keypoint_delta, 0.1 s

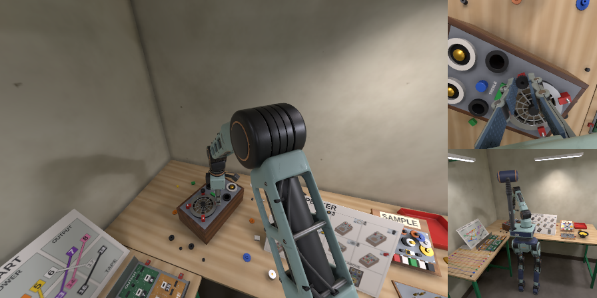R -28 619 465, 0 100 0, 4 0 -100, 23. Base. Head 17 35. Camera 1575, 0 57 82, 100 0 0

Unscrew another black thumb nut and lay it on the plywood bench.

R500500499486500488515500516 B500500500
